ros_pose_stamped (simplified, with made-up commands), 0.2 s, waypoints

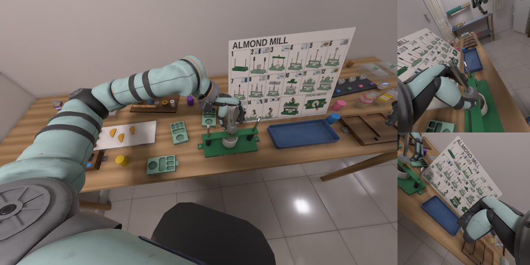R 441 -298 232, -2 -1 -100, 92 39 -2, 0, tips 18 37 68, 14 41 104, 5 37 62. L 439 14 128, -26 -28 -92, -69 72 -3, 42, tips 12 -12 104, 20 -67 105, 6 -67 105. Base. Head 17 46. Camera 171 23 470, 51 21 -84, 29 -96 -6
right_pose: {position: {x: 0.4414, y: -0.2979, z: 0.2317}, orientation: {x: -0.551, y: -0.835, z: 0.010, w: 0.005}}
right_gripper: {position: 0.0000}
right_thumb: {thumb_x: 0.0182, thumb_y: 0.0370, thumb_z: 0.0676}
right_index: {index_x: 0.0144, index_y: 0.0407, index_z: 0.1044}
right_middle: {middle_x: 0.0054, middle_y: 0.0368, middle_z: 0.0624}
left_pose: {position: {x: 0.4392, y: 0.0142, z: 0.1283}, orientation: {x: 0.362, y: -0.911, z: 0.085, w: 0.179}}
left_gripper: {position: 0.0422}
left_thumb: {thumb_x: 0.0124, thumb_y: -0.0122, thumb_z: 0.1044}
left_index: {index_x: 0.0203, index_y: -0.0667, index_z: 0.1053}
left_middle: {middle_x: 0.0057, middle_y: -0.0673, middle_z: 0.1051}
base: {forward: 0.0000, left: 0.0000, turn_left: 0.000}
head: {pan: 0.299, tilt: 0.799}

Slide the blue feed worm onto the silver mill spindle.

right_pose: {position: {x: 0.4417, y: -0.2979, z: 0.2315}, orientation: {x: -0.551, y: -0.835, z: 0.010, w: 0.005}}
right_thumb: {thumb_x: 0.0185, thumb_y: 0.0376, thumb_z: 0.0678}
right_index: {index_x: 0.0139, index_y: 0.0412, index_z: 0.1045}
right_middle: {middle_x: 0.0052, middle_y: 0.0365, middle_z: 0.0620}
left_pose: {position: {x: 0.4413, y: 0.0158, z: 0.1320}, orientation: {x: 0.362, y: -0.911, z: 0.085, w: 0.179}}
left_gripper: {position: 0.0430}
left_thumb: {thumb_x: 0.0125, thumb_y: -0.0119, thumb_z: 0.1044}
left_index: {index_x: 0.0203, index_y: -0.0669, index_z: 0.1053}
left_middle: {middle_x: 0.0057, middle_y: -0.0676, middle_z: 0.1055}
base: {forward: 0.0001, left: 0.0002, turn_left: 0.000}
